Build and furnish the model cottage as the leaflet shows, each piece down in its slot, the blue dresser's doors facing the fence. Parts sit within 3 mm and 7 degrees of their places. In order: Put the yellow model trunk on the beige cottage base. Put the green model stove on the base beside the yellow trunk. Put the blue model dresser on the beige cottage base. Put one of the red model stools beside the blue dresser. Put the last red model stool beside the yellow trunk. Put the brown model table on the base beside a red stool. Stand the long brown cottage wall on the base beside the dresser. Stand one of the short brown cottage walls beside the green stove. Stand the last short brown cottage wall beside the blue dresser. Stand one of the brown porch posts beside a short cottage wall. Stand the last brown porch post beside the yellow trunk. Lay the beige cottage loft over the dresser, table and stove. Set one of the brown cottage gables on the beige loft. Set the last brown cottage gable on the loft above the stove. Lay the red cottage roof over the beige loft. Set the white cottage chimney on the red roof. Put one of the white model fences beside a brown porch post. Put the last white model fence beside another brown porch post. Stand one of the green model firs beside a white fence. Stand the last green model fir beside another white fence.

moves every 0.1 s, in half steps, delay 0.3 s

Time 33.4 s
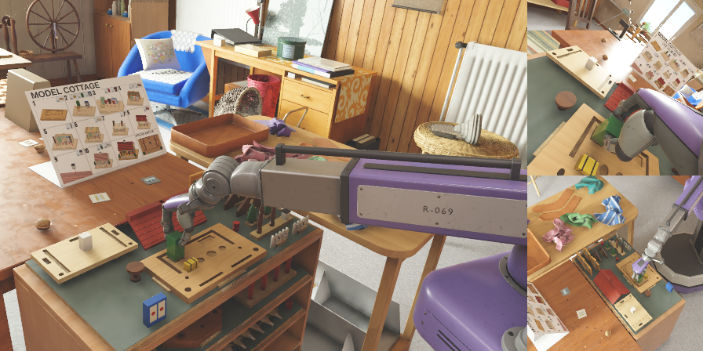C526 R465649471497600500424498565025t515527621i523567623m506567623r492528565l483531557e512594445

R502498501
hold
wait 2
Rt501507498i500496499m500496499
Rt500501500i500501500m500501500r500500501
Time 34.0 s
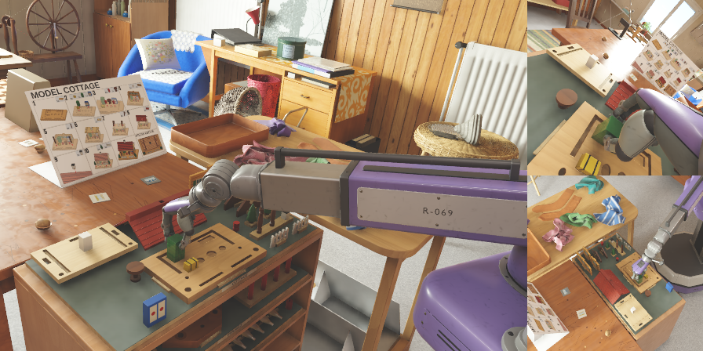C526 R465651471497600500424498565026t515527621i524568623m506568623r492528565l483531557e512596446

Rt500499500r500500501
Rm500501500r500500499
Rt500499500i500501500r500500499
Rt500499500m500501500
Rt500496500i500504500m500503500
Ri500503500
Rt500498500i500503500m500503500r500500503l500500502
Rl499500505
Rr499502507l499501510
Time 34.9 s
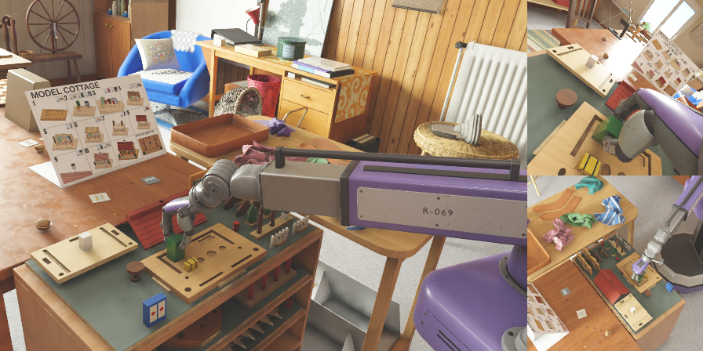C526 R465651471497600500424498565031t515524622i524570623m506570623r492528566l483531557e512596446

Rm500501500r499502507l499501507
Rt500499500r500501504
Rr500501503l500501502
R501486498r500501503l500501502
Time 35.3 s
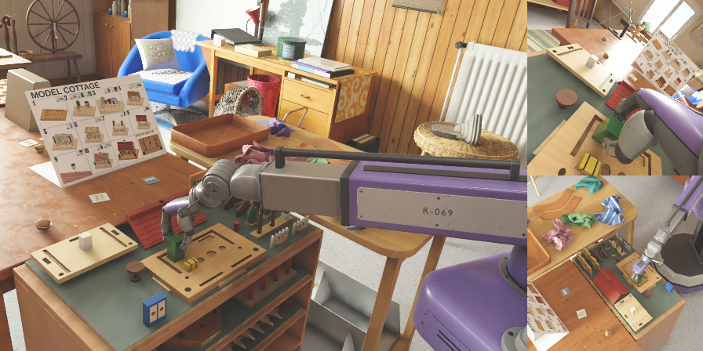C526 R465651471497600500424498565036t515522622i524573623m506573623r492528569l482531562e512596446

R501468498r500502504l500501505
R501454484
R501456457r500501501
R497466423500502500500
